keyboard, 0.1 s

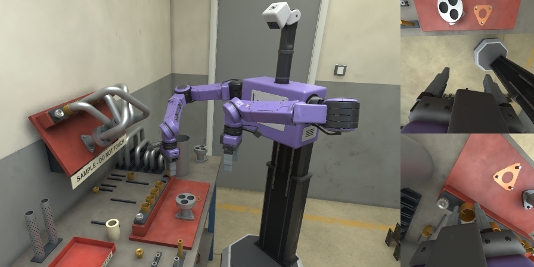R -127 617 1097, 0 100 0, 56 0 -83, 34. L 129 472 912, 0 100 0, 38 0 92, 81. Base. Camera 1523, 1 36 93, 100 -2 0

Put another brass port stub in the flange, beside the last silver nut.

R> a2 f1 x34
